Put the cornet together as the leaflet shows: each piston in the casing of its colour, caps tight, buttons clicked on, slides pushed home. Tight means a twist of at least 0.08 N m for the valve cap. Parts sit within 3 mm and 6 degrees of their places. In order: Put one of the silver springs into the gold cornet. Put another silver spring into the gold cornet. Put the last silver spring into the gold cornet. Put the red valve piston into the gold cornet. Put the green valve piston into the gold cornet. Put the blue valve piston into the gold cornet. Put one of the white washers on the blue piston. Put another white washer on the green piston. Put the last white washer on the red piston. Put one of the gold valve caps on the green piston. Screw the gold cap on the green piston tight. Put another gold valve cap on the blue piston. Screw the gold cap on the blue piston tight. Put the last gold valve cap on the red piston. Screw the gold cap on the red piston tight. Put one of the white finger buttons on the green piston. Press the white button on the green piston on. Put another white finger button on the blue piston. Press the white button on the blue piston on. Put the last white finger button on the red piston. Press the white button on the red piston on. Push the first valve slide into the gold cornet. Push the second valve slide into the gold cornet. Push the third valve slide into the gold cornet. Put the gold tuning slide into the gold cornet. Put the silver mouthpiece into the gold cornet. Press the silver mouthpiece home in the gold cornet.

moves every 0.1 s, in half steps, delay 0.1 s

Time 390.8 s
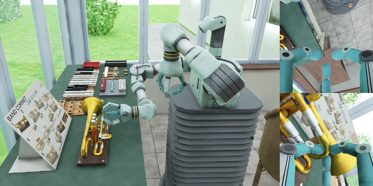C524 R452650514401502489489446584014t500485632i513507632m487508632e497620584 L529600470500600500598500521026t500521633i518490633m482490633e561562411

R503496497
R502496494i498497498
R504496493t500503498m502496498
R505498491i499497499
R505498491
R505498491t500504498
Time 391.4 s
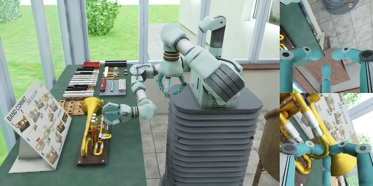C524 R452650514401502489490446584014t500485632i513507632m487508632e497620583 L529600470500600500598500520026t500521633i518490633m482490633e561562411

Ri498497498
hold
R504496495
Rt500502499i499497499
hold
R504496495t500501499i500497499m502496498
R504496493
